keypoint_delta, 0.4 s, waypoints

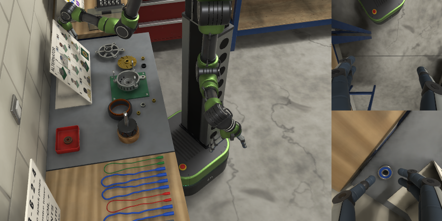R -615 1382 1758, 1 100 0, 84 -1 -55, 47, tips 0 -33 145, 12 32 146, -12 32 147. L 237 1339 931, 0 100 0, 100 0 6, 126, tips 0 75 145, 12 -74 147, -12 -74 147. Base. Camera 1439, -2 76 65, 100 3 0

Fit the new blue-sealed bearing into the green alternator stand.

R501516499496500504503501499t500500500i500500500m500500500 L500500500 B500500500
